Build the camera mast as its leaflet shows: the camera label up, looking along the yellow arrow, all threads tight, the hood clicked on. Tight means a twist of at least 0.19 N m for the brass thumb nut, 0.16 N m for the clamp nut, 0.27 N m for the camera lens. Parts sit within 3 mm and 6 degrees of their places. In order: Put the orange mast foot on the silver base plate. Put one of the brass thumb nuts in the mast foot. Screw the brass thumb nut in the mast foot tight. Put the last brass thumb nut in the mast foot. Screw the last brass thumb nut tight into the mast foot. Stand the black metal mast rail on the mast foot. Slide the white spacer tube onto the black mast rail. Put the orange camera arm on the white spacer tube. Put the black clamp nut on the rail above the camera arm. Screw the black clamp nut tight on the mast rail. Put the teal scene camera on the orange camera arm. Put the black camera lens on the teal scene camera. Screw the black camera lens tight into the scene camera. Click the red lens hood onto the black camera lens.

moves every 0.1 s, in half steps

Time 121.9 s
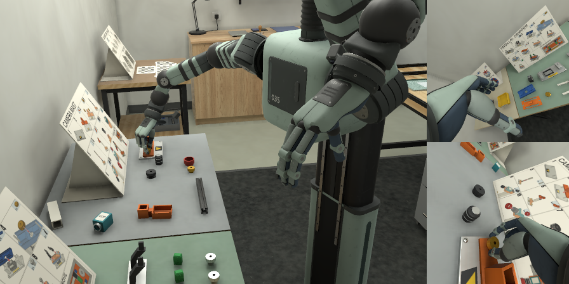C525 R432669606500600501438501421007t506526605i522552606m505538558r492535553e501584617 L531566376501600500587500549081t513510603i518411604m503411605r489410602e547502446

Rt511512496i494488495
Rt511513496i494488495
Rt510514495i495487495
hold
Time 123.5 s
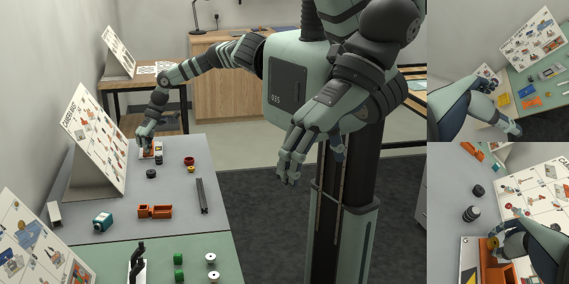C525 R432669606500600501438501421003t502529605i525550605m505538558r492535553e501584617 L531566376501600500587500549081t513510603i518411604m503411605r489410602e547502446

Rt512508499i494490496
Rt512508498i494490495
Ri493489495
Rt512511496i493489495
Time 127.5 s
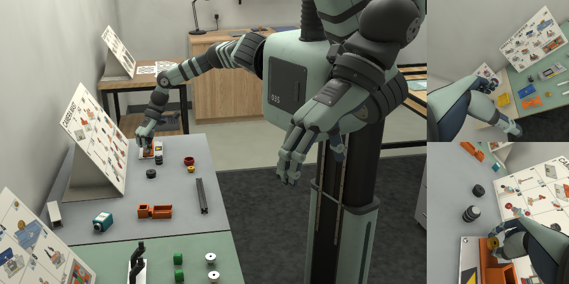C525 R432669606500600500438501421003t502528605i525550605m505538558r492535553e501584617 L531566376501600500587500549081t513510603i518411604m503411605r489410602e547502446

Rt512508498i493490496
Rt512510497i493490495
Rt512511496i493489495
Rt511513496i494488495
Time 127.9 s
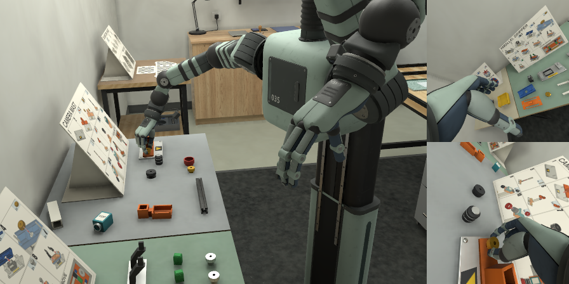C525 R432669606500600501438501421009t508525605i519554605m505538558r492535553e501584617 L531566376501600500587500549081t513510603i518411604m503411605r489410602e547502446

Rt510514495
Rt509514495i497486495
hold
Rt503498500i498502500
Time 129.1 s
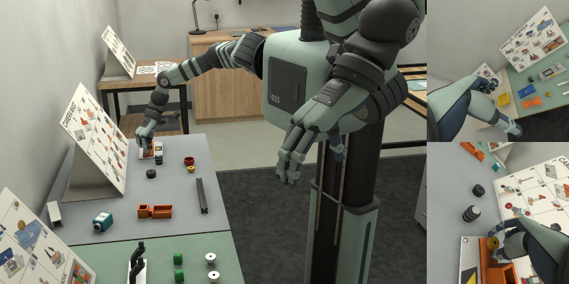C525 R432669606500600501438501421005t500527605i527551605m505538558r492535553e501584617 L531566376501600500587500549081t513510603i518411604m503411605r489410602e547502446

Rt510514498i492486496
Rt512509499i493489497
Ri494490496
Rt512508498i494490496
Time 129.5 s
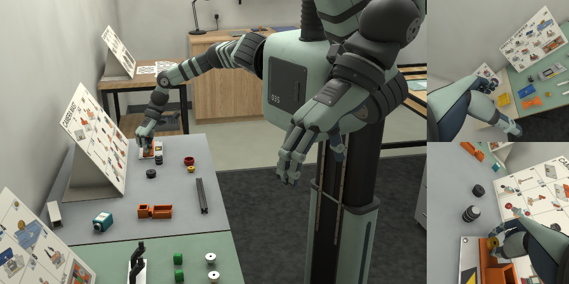C525 R432669606500600501438501421005t503527605i524551606m505538558r492535553e501584617 L531566376501600500587500549081t513510603i518411604m503411605r489410602e547502446

Rt512510497i494489495
Rt512511496i493489495
hold
Rt511513495i494487495
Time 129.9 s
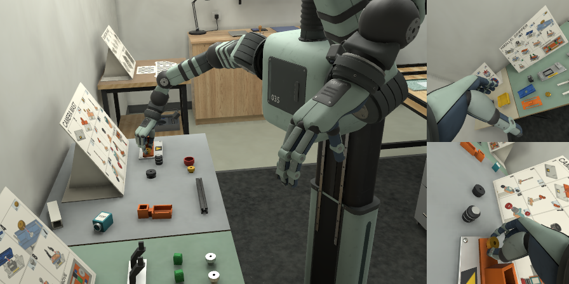C525 R432669606500600501438501421009t509524605i518554606m505538558r492535553e501584617 L531566376501600500587500549081t513510603i518411604m503411605r489410602e547502446

hold
Rt508515495
Rt503499500i498501500
Rt502496500i498504500
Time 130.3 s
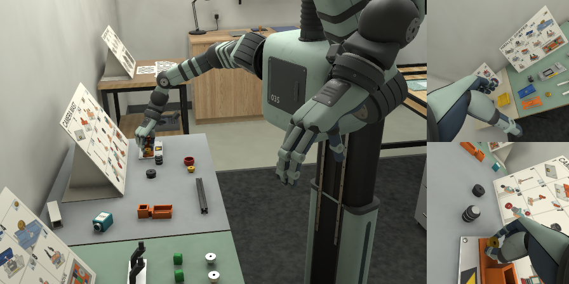C525 R432669606500600500438501421012t514523605i513556606m505538558r492535553e501584617 L531566376501600500587500549081t513510603i518411604m503411605r489410602e547502446

Rt501495500i499504500
Rt496496499i502503499
Rt490500499i509500499
Rt485504500i513496500
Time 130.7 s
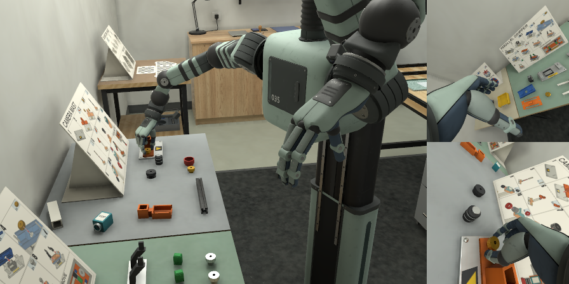C525 R432669606500600501438501421017t509519604i518559605m505538558r492535553e501584617 L531566376501600500587500549081t513510603i518411604m503411605r489410602e547502446

Rt486507500i513494500
Rt493508500i506492500
Rt503512499i499489498
Rt510514498i493486496
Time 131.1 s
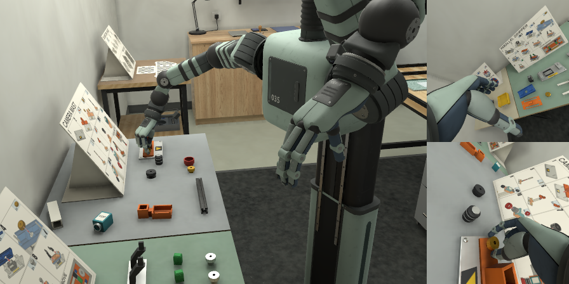C525 R432669606500600501438501421003t500528604i526550605m505538558r492535553e501584617 L531566376501600500587500549081t513510603i518411604m503411605r489410602e547502446

Rt513510499
hold
Ri494490496
Rt511509498i493490496
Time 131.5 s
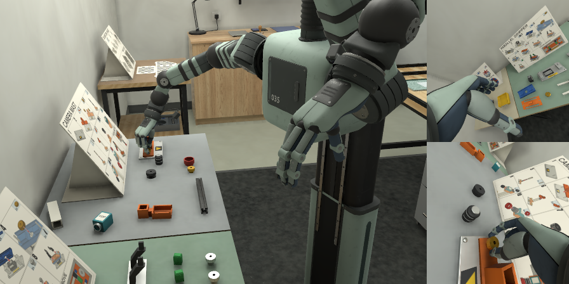C525 R432669606500600501438501421005t503527605i525551605m505538558r492535553e501584617 L531566376501600500587500549081t513510603i518411604m503411605r489410602e547502446

Rt512510497i493490496
Rt512511496i493489495
Rt512513495i494488495
Ri495487495
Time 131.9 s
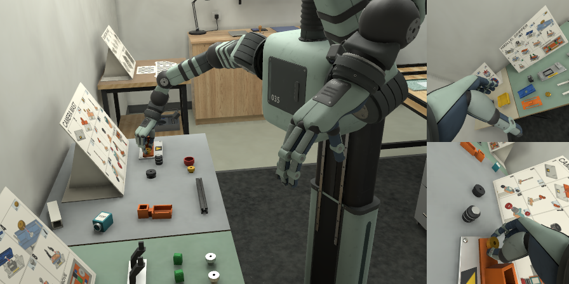C525 R432669606500600501438501421010t510524605i517554605m505538558r492535553e501584617 L531566376501600500587500549081t513510603i518411604m503411605r489410602e547502446

Rt509514495
Rt504500500i496500500
Rt502497500i497502500
Rt502495500i498504500
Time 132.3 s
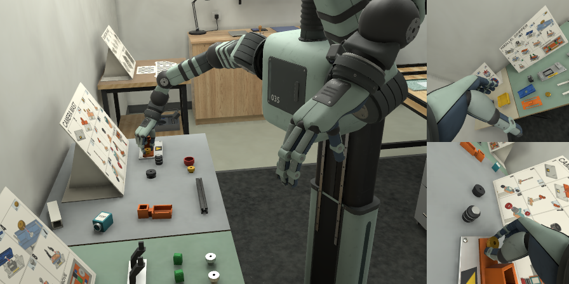C525 R432669606500600501438501421013t514522605i512557606m505538558r492535553e501584617 L531566376501600500587500549081t513510603i518411604m503411605r489410602e547502446

Rt500496499i501503499
Rt493498500i506501500
Rt487502500i512498500
Rt485506500i514494500
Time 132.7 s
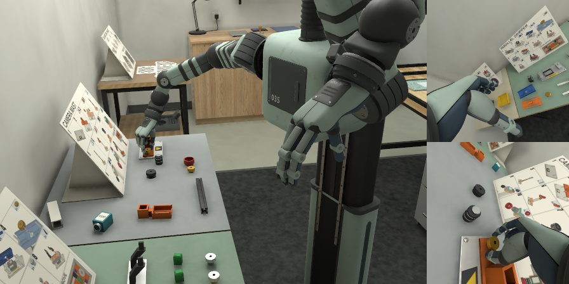C525 R432669606501600501438501421016t506520605i521558606m505538558r492535553e501584617 L531566376501600500587500549081t513510603i518411604m503411605r489410602e547502446

Rt490508500i510493500
Rt499510500i502491499
Rt507513499i494487497
Rt511514498i492486496
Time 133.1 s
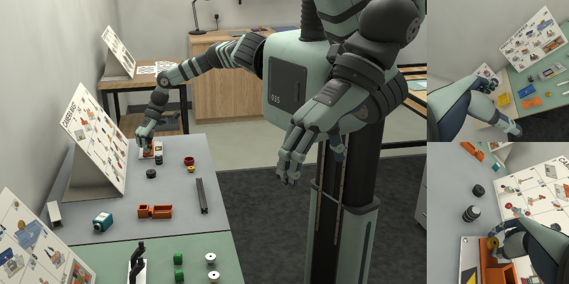C525 R432669606501600501438501421003t501528605i526550605m505538558r492535553e501584617 L531566376501600500587500549081t513510603i518411604m503411605r489410602e547502446

Rt512509499i494490497
R502498500i494490496
Rt512509498
Rt511510497i493489495
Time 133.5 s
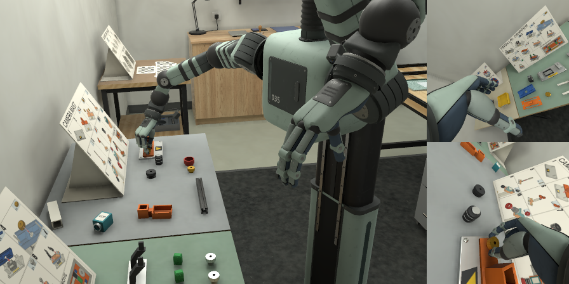C525 R432669606500600501438501421006t505526605i523551606m505538558r492535553e501584617 L531566376501600500587500549081t513510603i518411604m503411605r489410602e547502446

Rt511511496i493489495
Rt511512495i493488495
Rt510514495i495487495
Ri496486495
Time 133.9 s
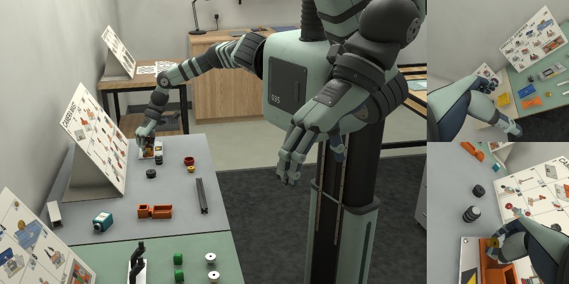C525 R432669606500600500438501421010t514524605i516555606m505538558r492535553e501584617 L531566376501600500587500549081t513510603i518411604m503411605r489410602e547502446

Rt506515495
Rt501499500i498501500
Rt499495500i500504500
Rt497495500i500504500
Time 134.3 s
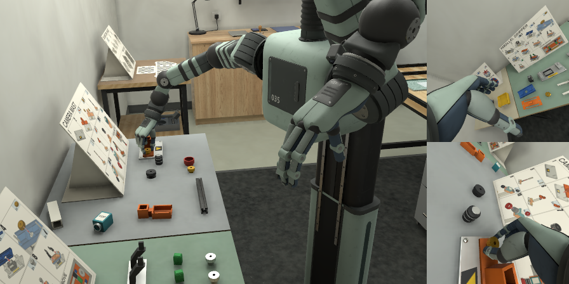C525 R432669606500600501438501421014t516521605i513558606m505538558r492535553e501584617 L531566376501600500587500549081t513510603i518411604m503411605r489410602e547502446

Rt493496499i504503499
Rt488500500i510499500
Rt485505500i514495500
Rt487507500i513493500
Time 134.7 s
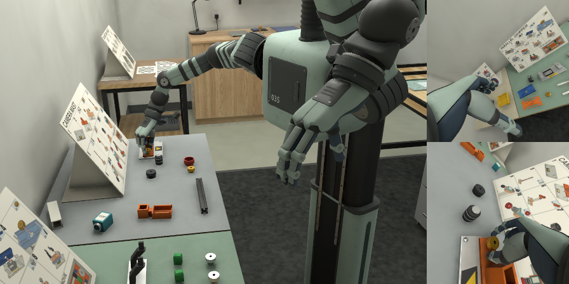C525 R432669607500600501438501421014t503521605i524557606m505538558r492535553e501584617 L531566376501600500587500549081t513510603i518411604m503411605r489410602e547502446

Rt495509499i505492499
Rt504512499i496489498
Rt511514498i492486496
Rt512509499
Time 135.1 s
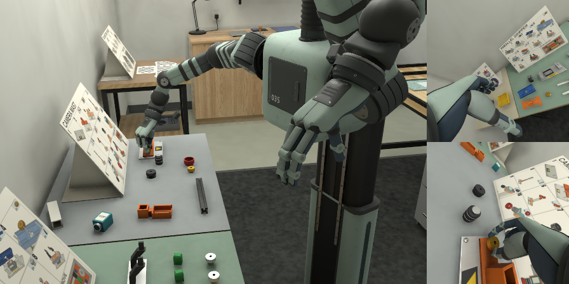C525 R433669606501600501438501421003t502529604i525550605m505538558r492535553e501584617 L531566376501600500587500549081t513510603i518411604m503411605r489410602e547502446

Ri494490496
Rt511508498
Rt511509497i493490495
Rt511510496i493489495
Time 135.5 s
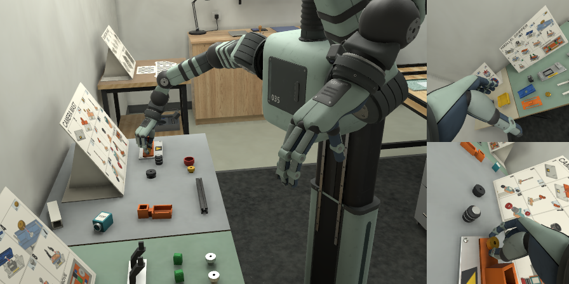C525 R432669606501600501438501421007t505526605i523552605m505538558r492535553e501584617 L531566376501600500587500549081t513510603i518411604m503411605r489410602e547502446

Rt511512496i493489495
Rt511513496i494488495
Ri495487495
Rt508515495
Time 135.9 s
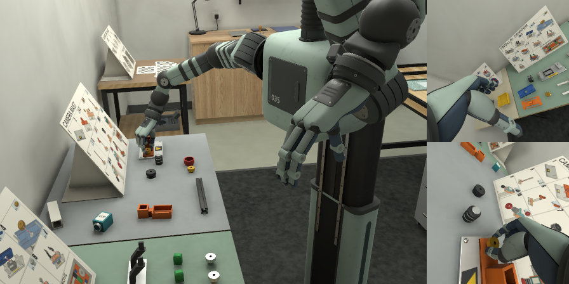C525 R432669606500600501438501421010t514524605i515555605m505538558r492535553e501584617 L531566376501600500587500549081t513510603i518411604m503411605r489410602e547502446

Rt502499500i497500500
Rt500496499i498503500
Rt499495500i499504500
Rt497496500i502503500
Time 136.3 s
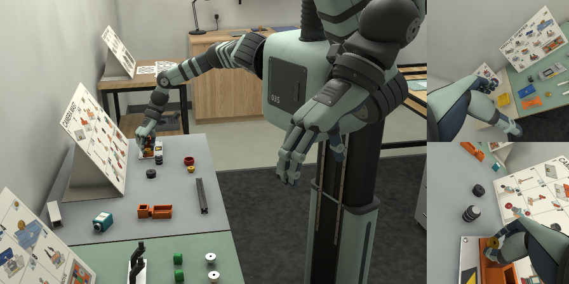C525 R432669606500600501438501421016t515520605i512559605m505538558r492535553e501584617 L531566376501600500587500549081t513510603i518411604m503411605r489410602e547502446

Rt491499500i508500500
Rt486503500i513496500
Rt485507500i513493500
Rt491508499i508493499
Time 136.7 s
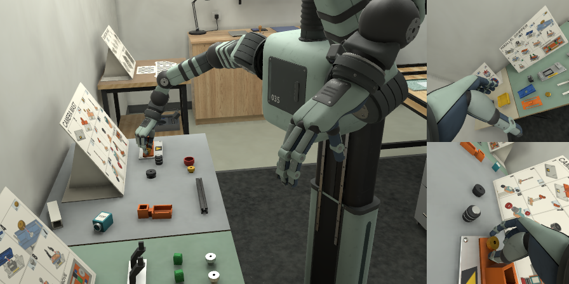C525 R432669606500600501438501421012t500523605i526555606m505538558r492535553e501584617 L531566376501600500587500549081t513510603i518411604m503411605r489410602e547502446

Rt501511499i500490498
Rt509514498i494487496
Rt511513498i492486496
Rt511508499i493490497
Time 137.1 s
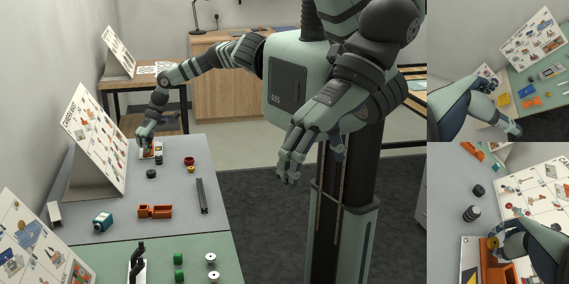C525 R433669606501600501438501421002t502529604i525550605m505538558r492535553e501584617 L531566376501600500587500549081t513510603i518411604m503411605r489410602e547502446

Rt511508499
Rt512508498i494490496
Rt512510497i494489495
Rt512511496i493489495
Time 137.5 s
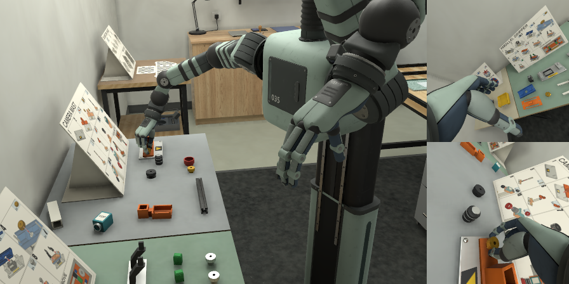C525 R432669606500600501438501421007t506525605i522552605m505538558r492535553e501584617 L531566376501600500587500549081t513510603i518411604m503411605r489410602e547502446

Ri493488495
Rt510514495i494487495
Rt508515495
hold
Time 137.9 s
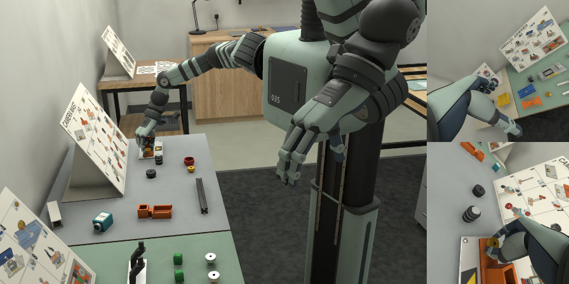C525 R432669606500600501438501421011t515524605i514555605m505538558r492535553e501584617 L531566376501600500587500549081t513510603i518411604m503411605r489410602e547502446

Rt501498500i498502500
Rt500495500i498504500
Rt498495500i499504500
Rt493497500i505502500
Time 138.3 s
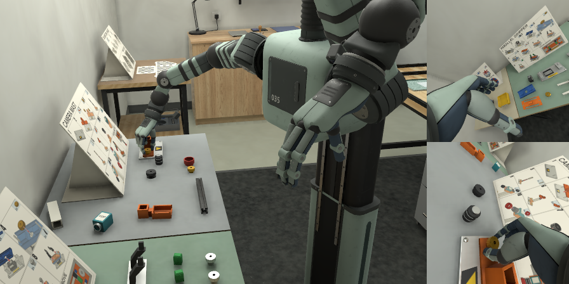C525 R432669606500600501438501421017t515520605i512559605m505538558r492535553e501584617 L531566376501600500587500549081t513510603i518411604m503411605r489410602e547502446

Rt487501500i511498500
Rt484505500i514494500
Rt489508499i511493499
Rt497510499i503491499
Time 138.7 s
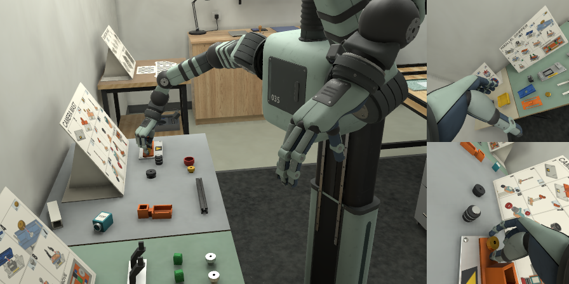C525 R432669606500600501438501421009t499524605i527554605m505538558r492535553e501584617 L531566376501600500587500549081t513510603i518411604m503411605r489410602e547502446

Rt506513498i496488497
Rt510514498i492486496
Rt512508499i493489496
R502498500
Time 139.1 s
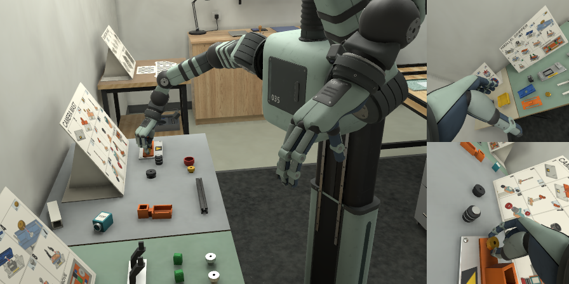C525 R432669606500600501438501421004t502528604i524551605m505538558r492535553e501584617 L531566376501600500587500549081t513510603i518411604m503411605r489410602e547502446

Rt512508498
Ri494489495
Rt512511497i493489495
Rt512511496i493489495
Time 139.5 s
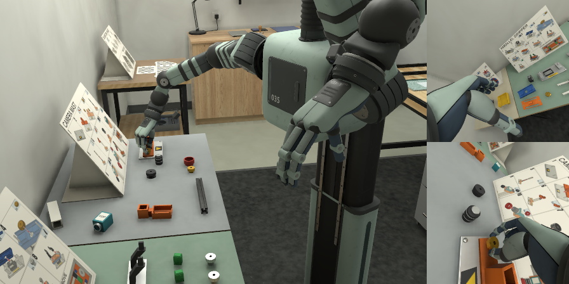C525 R432669606500600501438501421008t506525605i521553605m505538558r492535553e501584617 L531566376501600500587500549081t513510603i518411604m503411605r489410602e547502446

Rt512513495i494488495
Ri495486495
Rt509514495
Rt503499500i497500500
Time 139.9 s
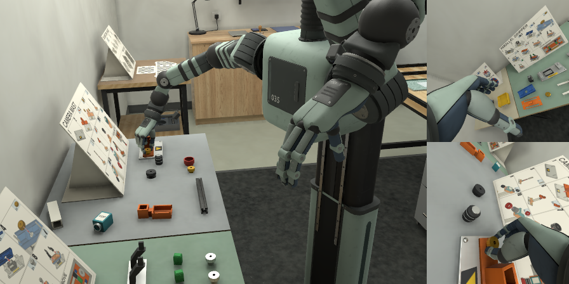C525 R432669606500600501438501421011t515524604i512556605m505538558r492535553e501584617 L531566376501600500587500549081t513510603i518411604m503411605r489410602e547502446

Rt501496500i499503500
Rt500495500i500504500
Rt496496500i503502500
Rt490499500i509500500
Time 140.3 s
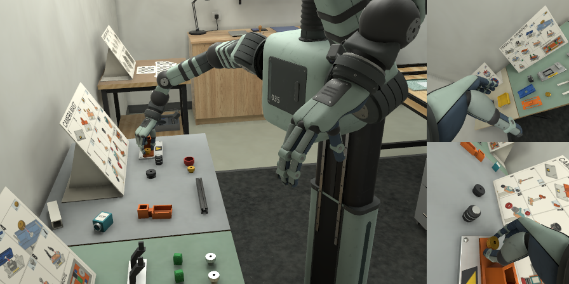C525 R432669607500600501438501421017t513519605i514559605m505538558r492535553e501584617 L531566376501600500587500549081t513510603i518411604m503411605r489410602e547502446

Rt486504500i514496500
Rt486507500i513493500
Rt494509500i507492499
Rt503511499i498489498
